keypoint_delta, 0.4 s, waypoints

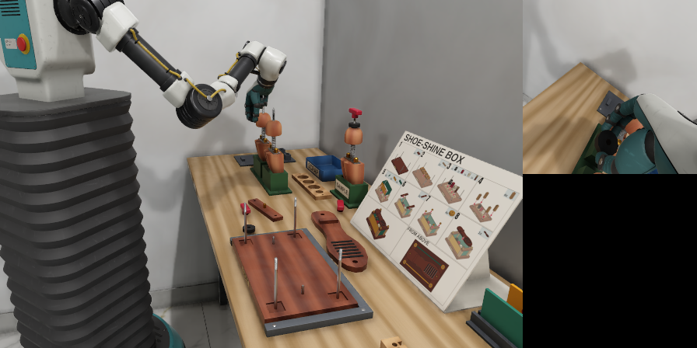R -30 288 1422, -9 100 1, -32 -4 95, 26, tips 15 27 124, 23 68 125, 6 69 125, -10 42 56, -22 41 51. Base. Camera 536, 0 33 94, 100 1 0

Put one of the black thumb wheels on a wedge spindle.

R530432611527501524515503482t502519494i499490497m500490497r500499501l501499501 B500500500
